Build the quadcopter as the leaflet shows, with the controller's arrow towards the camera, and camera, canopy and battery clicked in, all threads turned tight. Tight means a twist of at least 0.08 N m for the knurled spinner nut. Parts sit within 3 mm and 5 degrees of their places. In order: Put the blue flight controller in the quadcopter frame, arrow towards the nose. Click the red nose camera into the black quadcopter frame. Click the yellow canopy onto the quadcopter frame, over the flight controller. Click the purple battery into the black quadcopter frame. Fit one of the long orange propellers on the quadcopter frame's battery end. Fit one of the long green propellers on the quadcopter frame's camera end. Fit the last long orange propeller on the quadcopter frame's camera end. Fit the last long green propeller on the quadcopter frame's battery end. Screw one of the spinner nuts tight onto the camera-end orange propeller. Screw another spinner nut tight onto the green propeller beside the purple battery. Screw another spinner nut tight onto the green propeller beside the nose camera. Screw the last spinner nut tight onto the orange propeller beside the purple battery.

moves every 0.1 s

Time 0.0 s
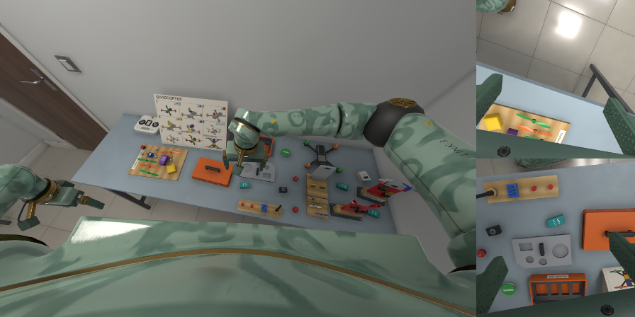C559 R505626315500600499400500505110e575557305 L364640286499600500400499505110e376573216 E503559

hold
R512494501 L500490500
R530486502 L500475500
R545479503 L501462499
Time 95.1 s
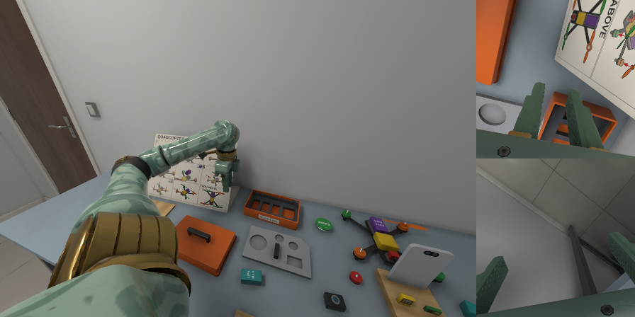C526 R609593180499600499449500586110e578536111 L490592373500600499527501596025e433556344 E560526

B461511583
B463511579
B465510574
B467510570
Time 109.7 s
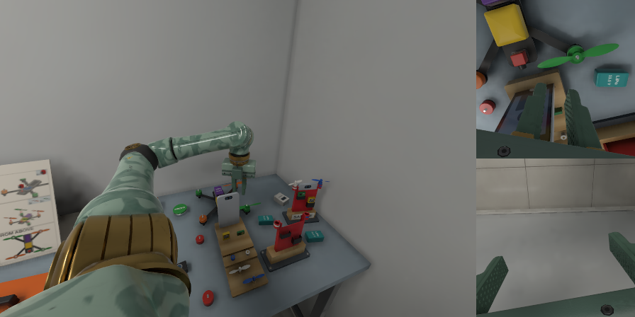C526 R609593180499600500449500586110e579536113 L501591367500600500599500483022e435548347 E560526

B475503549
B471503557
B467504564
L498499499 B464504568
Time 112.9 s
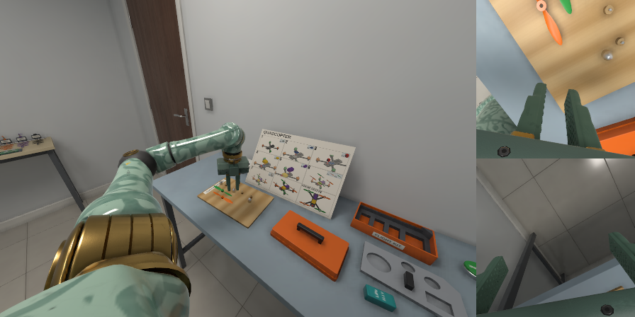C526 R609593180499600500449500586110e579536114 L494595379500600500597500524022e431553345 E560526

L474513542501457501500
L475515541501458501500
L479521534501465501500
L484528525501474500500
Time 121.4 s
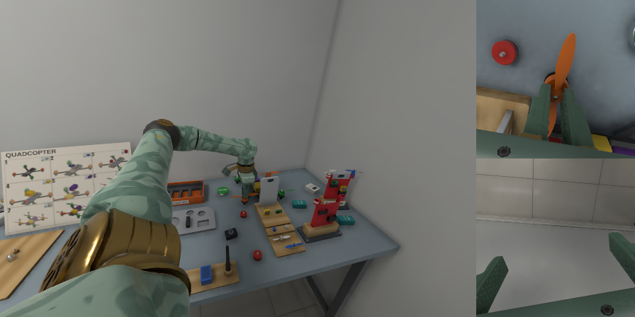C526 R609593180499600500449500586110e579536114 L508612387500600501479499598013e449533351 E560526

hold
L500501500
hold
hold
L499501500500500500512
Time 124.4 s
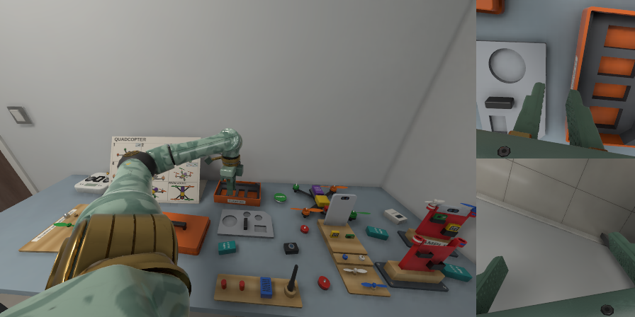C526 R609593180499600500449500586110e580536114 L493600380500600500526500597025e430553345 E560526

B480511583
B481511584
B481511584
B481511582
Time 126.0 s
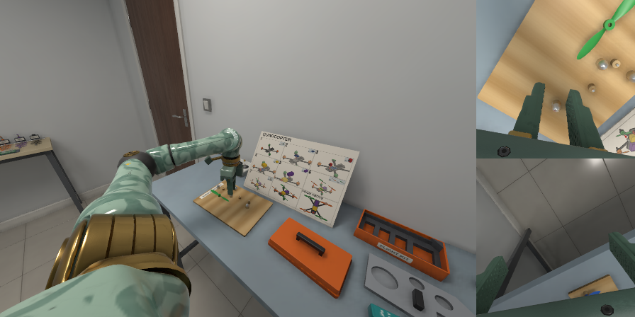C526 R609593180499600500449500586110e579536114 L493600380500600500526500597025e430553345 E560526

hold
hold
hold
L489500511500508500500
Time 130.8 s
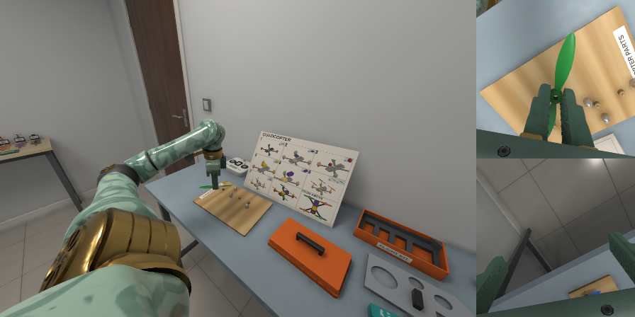C526 R609593180500600500449500586110e580536114 L478592376500600500488500599013e420559338 E560526

B506497487
B509495480
B513494474
B516493468
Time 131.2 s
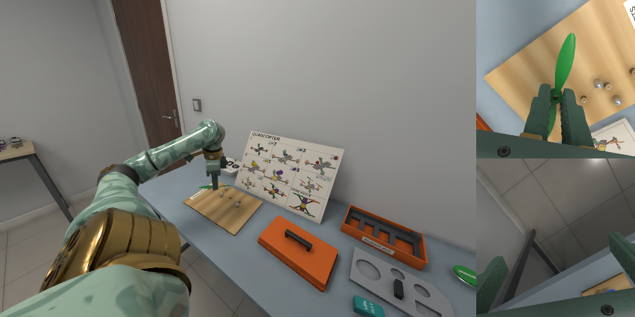C526 R609593180500600500449500586110e580536114 L478592376500600500488500599013e420559338 E560526

B519492461
B521490456
B523489451
B525487446
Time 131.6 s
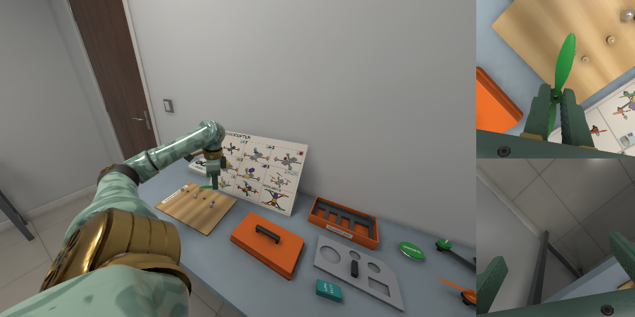C526 R609593180500600500449500586110e580536114 L478592376500600500488500599013e420559338 E560526

B527487442
B529486439
B530485437
B531485435
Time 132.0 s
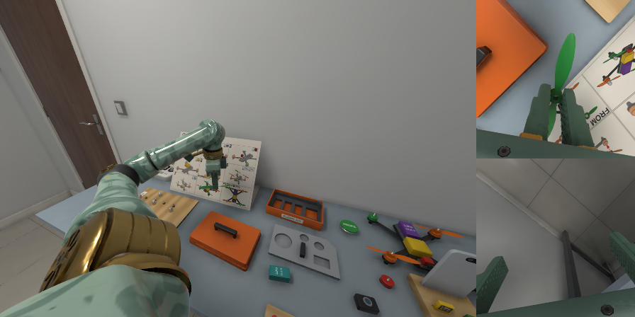C526 R609593180500600500449500586110e580536114 L478592376500600500488500599013e420559337 E560526

B531485434
B532484434
B531484435
B531485435
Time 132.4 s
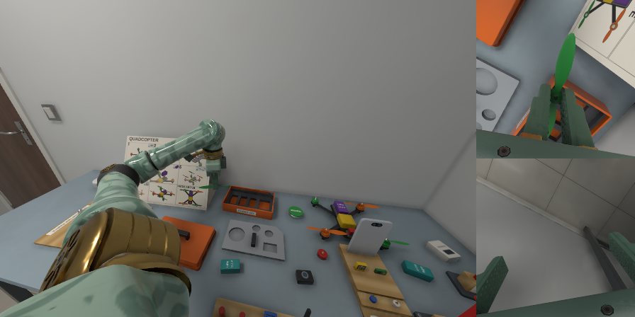C526 R609593180500600500449500586110e579536114 L478592376500600500488500599013e420559337 E560526

B530486437
B529486440
B527486443
B525487447
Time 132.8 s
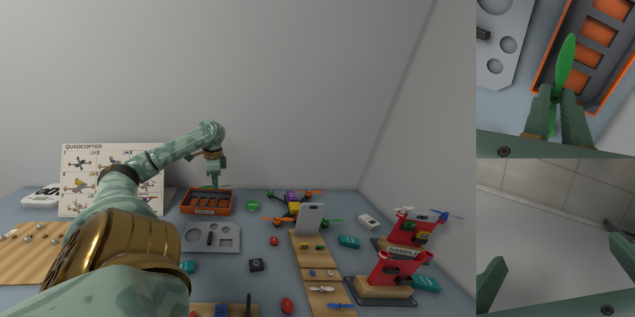C526 R609593180499600500449500586110e579536114 L478592376500600500488500599013e420559337 E560526

B523489452
B521491457
B518492462
B515493468
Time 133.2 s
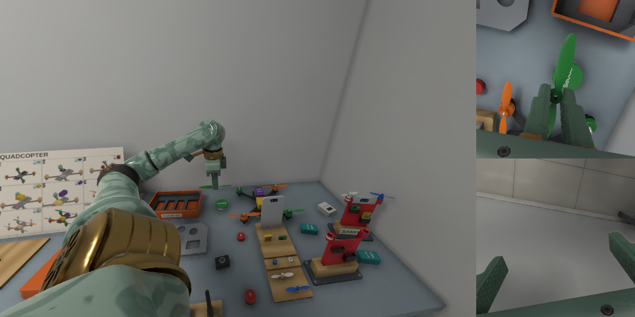C526 R609593180499600500449500586110e579536114 L478592376500600500488500599013e420559337 E560526

B512494474
B509496482
B506497488
hold
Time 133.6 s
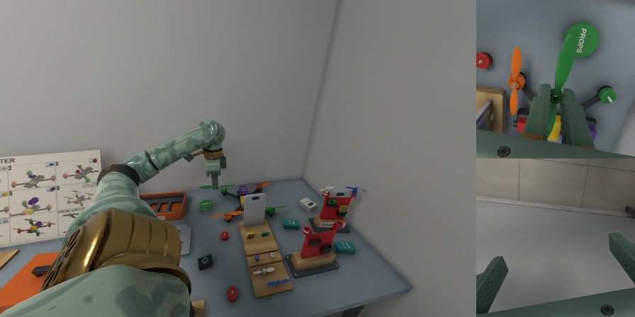C526 R609593180499600500449500586110e579536114 L478592376500600500488500599013e420559338 E560526

hold
hold
hold
hold
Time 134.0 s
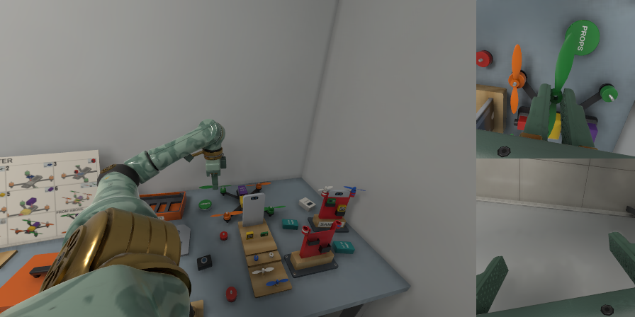C526 R609593180500600500449500586110e580536114 L478592376500600500488500599013e420559338 E560526

hold
hold
L502503514500499500500
L504506529500498500500
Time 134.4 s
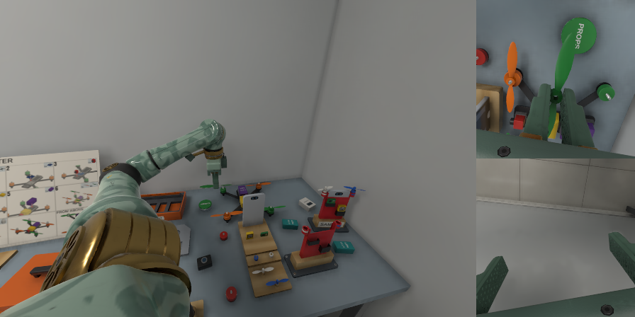C526 R609593180500600500449500586110e580536114 L479593380500600499487501599013e421559339 E560526

L507509541500497500500
L507511546501497500500
L507513546502496500500
L505516541
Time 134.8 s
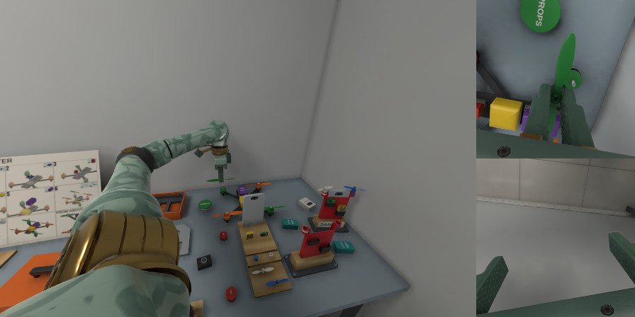C526 R609593180500600500449500586110e579536114 L481598397499600499483501598013e430550345 E560526

L502519526502498500500
L500522511
L500522502
L500520500
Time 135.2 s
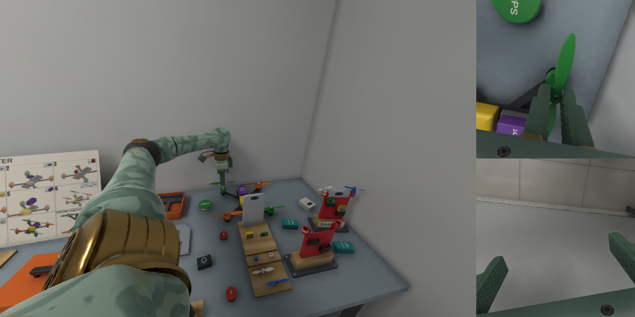C526 R609593180500600500449500586110e580536114 L482606402499600500482499598013e434545348 E560526

L500512500
hold
hold
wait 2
L500501500
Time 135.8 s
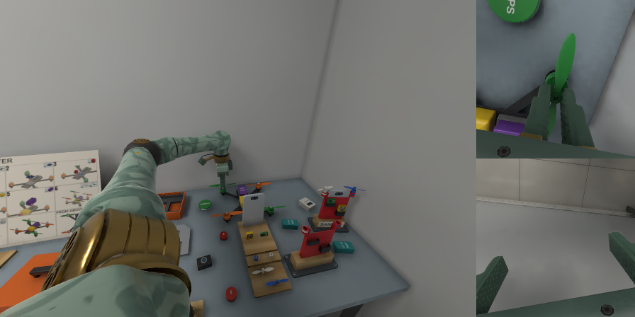C526 R609593180499600500449500586110e579536114 L482609402500600501482499598013e434545348 E560526

L500503500500501499500
L500506500
L500509500
L500510500
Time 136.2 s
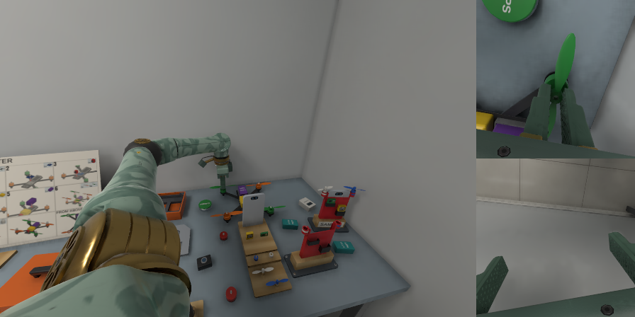C526 R609593180499600500449500586110e580536114 L482612402500600501483499598013e435545348 E560526

L499511500
L499506500
hold
hold
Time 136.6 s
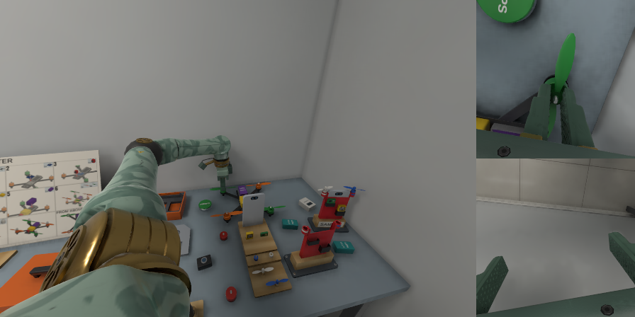C526 R609593180499600500449500586110e579536114 L482614403500600501483499598013e435545348 E560526

L500501499500500500512
hold
hold
hold
L499494500
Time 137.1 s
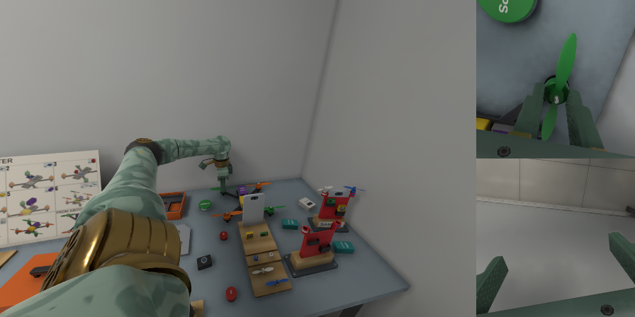C526 R609593180499600500449500586110e580536114 L482613402500600501483499598025e435545348 E560526

L500482500500499500500
L501471491500496500500
L503465477499490500500
L504466464499484500500
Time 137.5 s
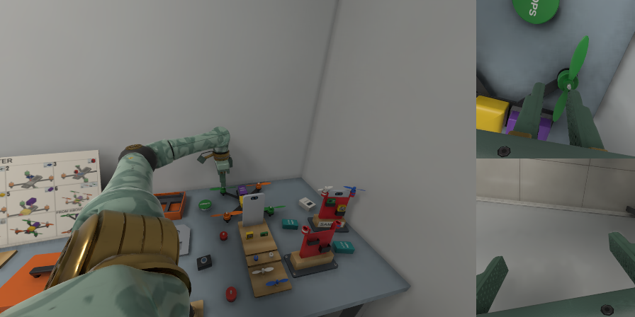C526 R609593180499600500449500586110e580536114 L483602396501600500473500596025e431549346 E560526

L505469455500479500500
L503475455500479501500
L502481462499482501500
L502488474498488500500
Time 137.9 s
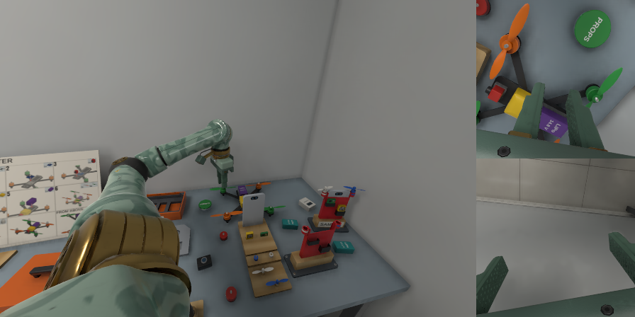C526 R609593180499600500449500586110e580536114 L484592380500600501448499585025e425556342 E560526

L501495488
hold
L499500499500500501500
hold
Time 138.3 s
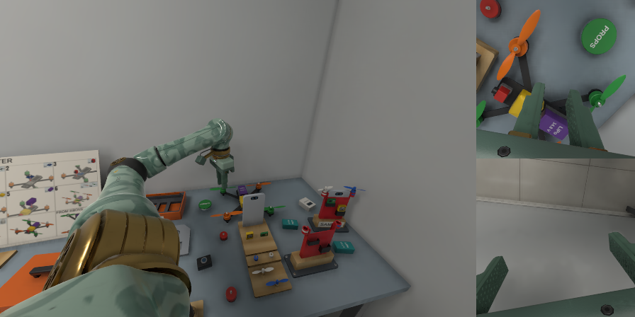C526 R609593180499600500449500586110e579536114 L484592378500600500446500584025e425556341 E560526

hold
L500499500
hold
hold
L500499500
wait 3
B499501503
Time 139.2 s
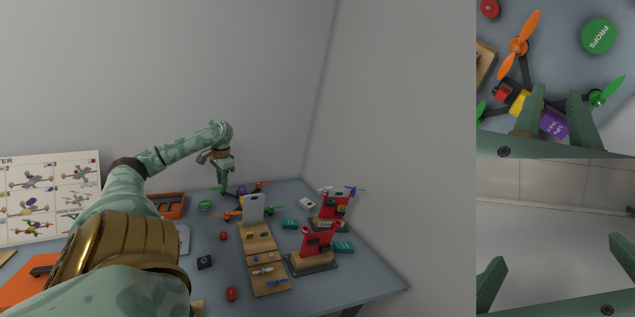C526 R609593180499600500449500586110e579536114 L484591378500600500446500584025e425556341 E560526

B495502510
B490504521
B484507533
B478509544
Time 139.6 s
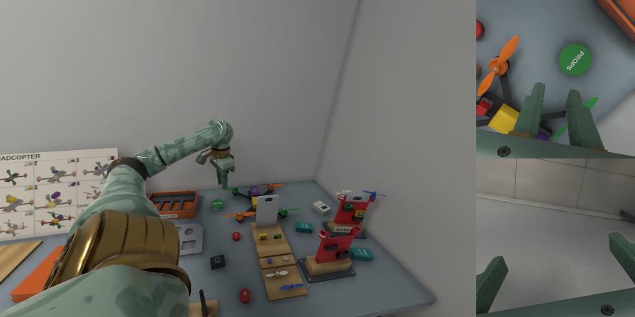C526 R609593180499600500449500586110e579536112 L484591378500600500446499584025e428556342 E560526

B473511554
B470512562
L499499499 B467513569
B463514576
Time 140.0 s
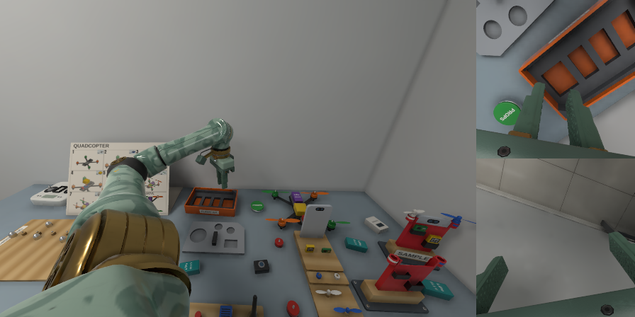C526 R609593180499600500449500586110e579536111 L484591378500600500446500584025e430556343 E560526

B461515579
B460516582
B460515582
B460515581
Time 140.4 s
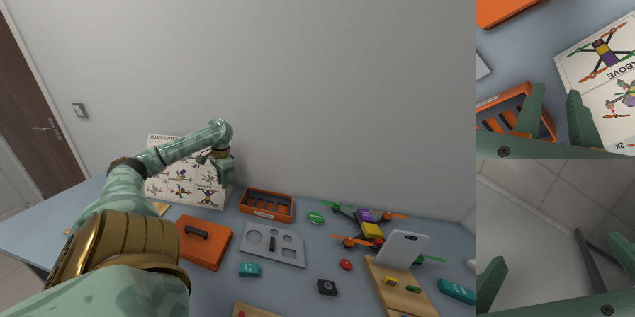C526 R609593180499600499449500586110e579536111 L484592378500600500446500584025e431556343 E560526

B461515578
B464514573
B467513567
B472511559
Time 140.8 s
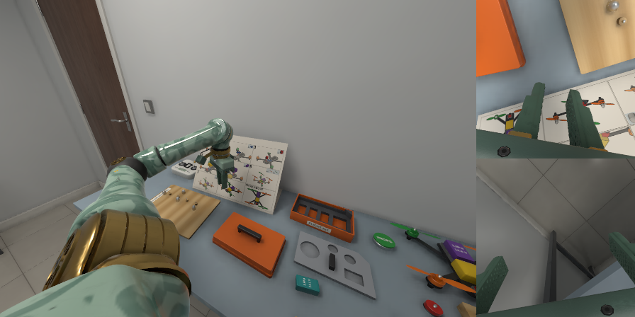C526 R609593180500600499449500586110e579536112 L485592378500600500446500584025e429556342 E560526

B476510550
B480508541
B486506529
B492504517
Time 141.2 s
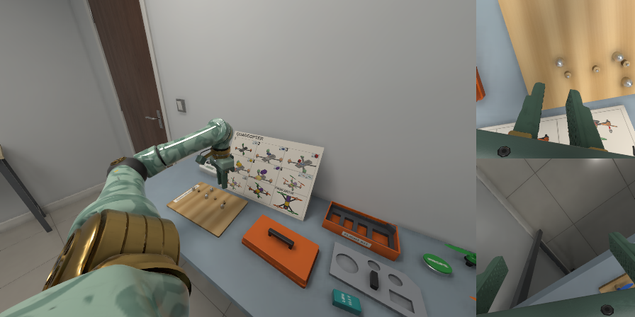C526 R609593180500600500449500586110e580536113 L485591378500600500446500584025e427556342 E560526

hold
hold
hold
hold
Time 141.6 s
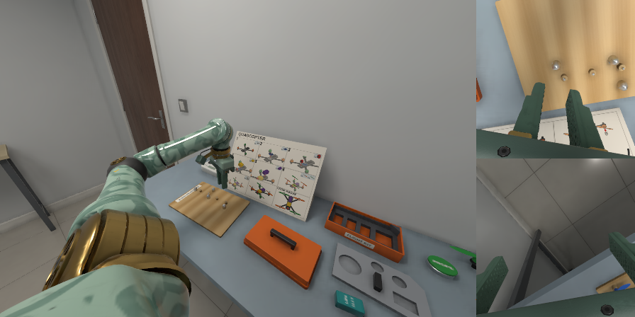C526 R609593180499600500449500586110e579536114 L484591378500600500446500584025e425556341 E560526

hold
hold
hold
L500507500500489500500
L500514501500478500500
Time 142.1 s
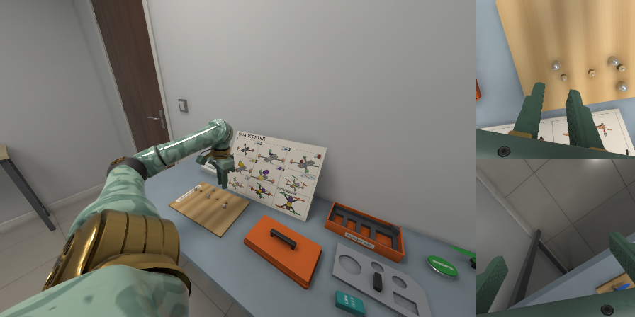C526 R609593180499600500449500586110e579536114 L485592378500600500442500581025e425556341 E560526

L499522501500470500500
L499527501501468500500
L499530501501475500500
L500530501500485499500
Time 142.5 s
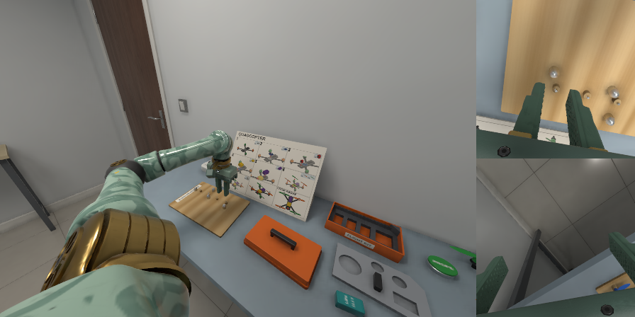C526 R609593180499600500449500586110e580536114 L484603379499600501414499551025e423558340 E560526

L500527500500493499500
L500522500
L500512499
hold
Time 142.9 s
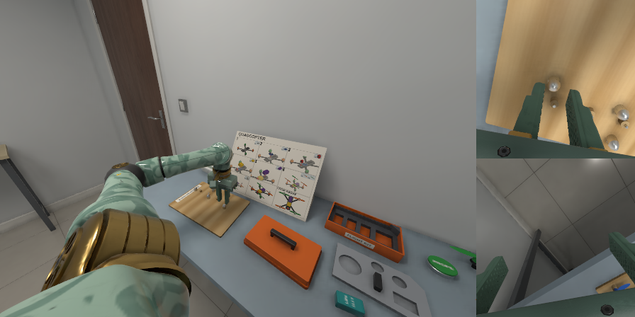C526 R609593180499600500449500586110e579536114 L484613379500600501411499546025e423560340 E560526

L500500500
hold
L500501500
L500507500
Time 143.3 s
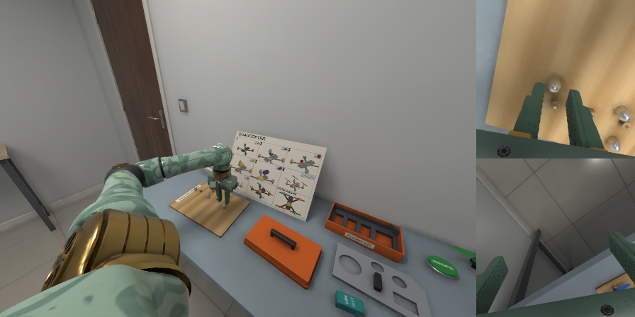C526 R609593180499600500449500586110e579536114 L485613379500600501411499546025e423560340 E560526

L501515501
L501519501
L500517500
L500510499
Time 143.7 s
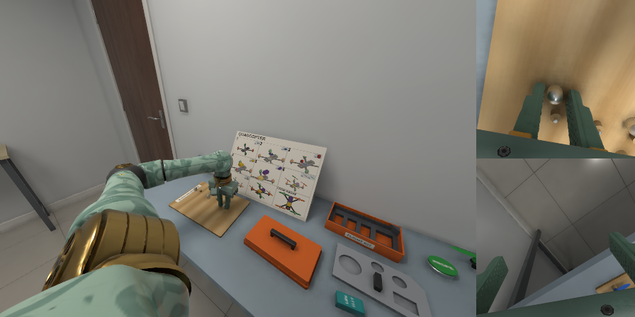C526 R609593180499600500449500586110e579536114 L485620379500600501411499546025e424561340 E560526

L500503500500499500500
hold
L500499500500500500475
hold
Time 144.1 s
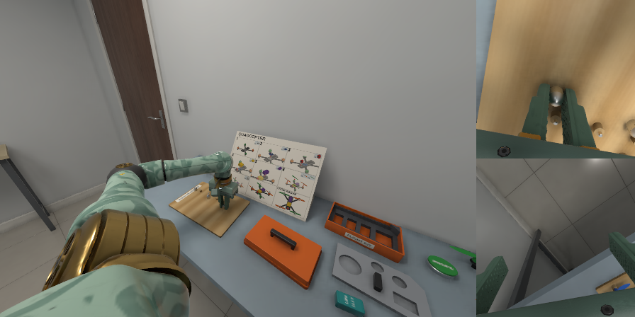C526 R609593180499600500449500586110e579536114 L485621379499600501411499545015e424560340 E560526

hold
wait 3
L499485500
L500470500500499500500
L502459498500497500500
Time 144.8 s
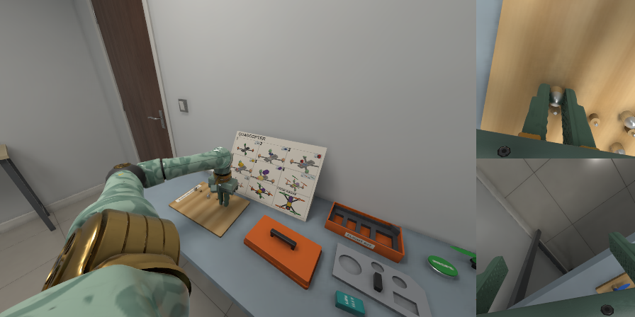C526 R609593180499600500449500586110e580536114 L485615379500600501411500545015e423560340 E560526

L505455496500493500500
L509457493499487500500
L512464491499483501500
L513471490499483501500
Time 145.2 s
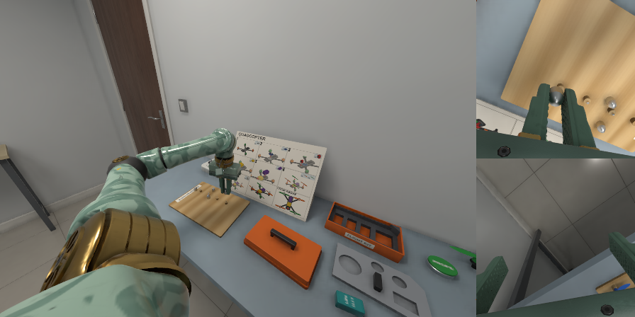C526 R609593180500600500449500586110e580536114 L488598377500600501404500529015e425555342 E560526

L512477491499485500500
L507487495499490500500
L502495498500496500500
hold
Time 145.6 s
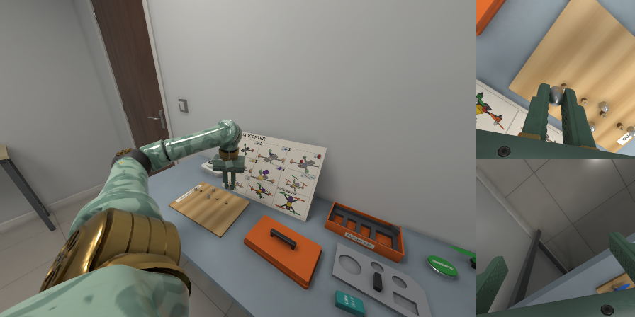C526 R609593180499600500449500586110e579536114 L492591374500600500401500515015e428551344 E560526

hold
L500500500
hold
B501499498
B504498490
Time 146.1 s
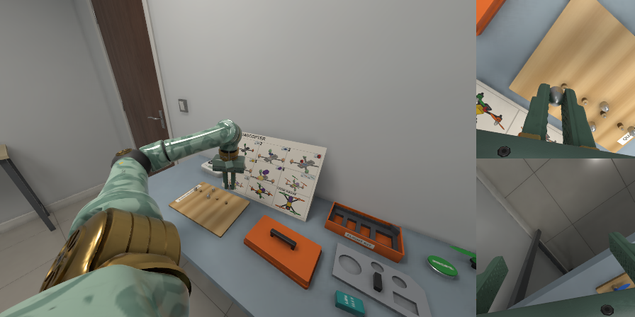C526 R609593180500600500449500586110e580536114 L492592374500600500401500515015e428551344 E560526

B508496479
B512493467
B515490456
B519488447
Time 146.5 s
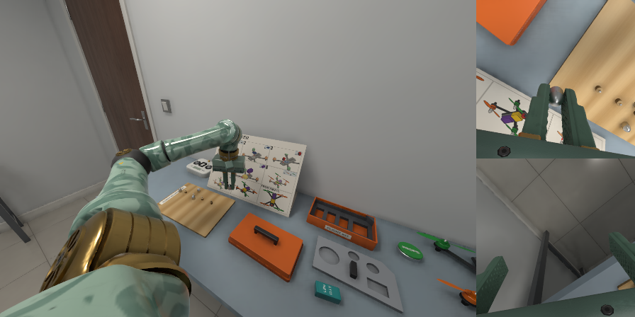C526 R609593180500600500449500586110e580536114 L492592374500600500401500515015e428551344 E560526

B522486439
B524485432
B526483425
B527482422
